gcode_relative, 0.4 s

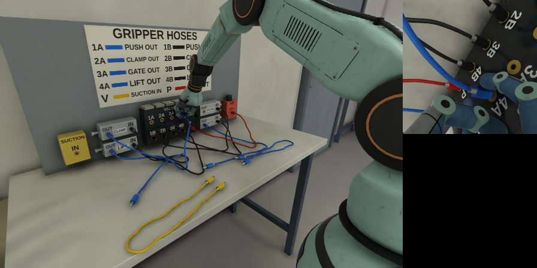R 711 -131 129, 44 1 -90, 90 0 44, 33, tips 0 29 102, 20 11 147, -19 11 147. Base. Camera -42 385 413, 72 -58 -37, -63 -78 -1

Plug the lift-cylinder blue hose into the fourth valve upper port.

G91 G1 X0.0 Y0.0 Z0.0 A0.0 B0.0 C0.0 S8.9
M100 (index) -9.2 -5.7 -1.4
M100 (middle) 8.4 -5.5 -0.8
